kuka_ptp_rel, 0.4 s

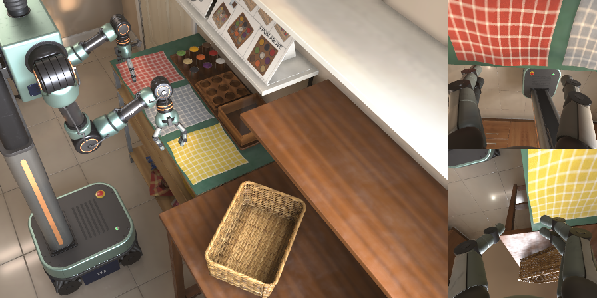R joints 1 -5 114 -26 -115 -3, 398 -289 133, -4 -31 -95, 99 -13 0, 59, tips 0 -38 145, 12 37 146, -12 37 146. L joints 4 0 106 0 -111 90, 432 238 100, 0 0 -100, 0 -100 0, 126, tips 0 75 145, 12 -74 147, -12 -74 147. Torso joints 800. Base. Camera -53 -1397 1484, 34 56 -76, 87 -50 3

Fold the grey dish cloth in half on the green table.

R: PTP_REL {A1 1.05, A2 -0.21, A3 -1.15, A4 1.96, A5 0.12, A6 0.49}
R: GRIP(56.7)
R: SET_thumb({thumb_x 0.0, thumb_y 1.3, thumb_z 0.0})
R: SET_index({index_x 0.0, index_y -1.2, index_z 0.0})
R: SET_middle({middle_x 0.0, middle_y -1.2, middle_z 0.0})
L: PTP_REL {A1 0.23, A2 -1.05, A3 -0.45, A4 -0.59, A5 1.18, A6 -4.62}
L: GRIP(108.5)
L: SET_thumb({thumb_x 0.0, thumb_y -12.5, thumb_z 0.2})
L: SET_index({index_x 0.0, index_y 12.5, index_z 0.2})
L: SET_middle({middle_x 0.0, middle_y 12.5, middle_z 0.2})
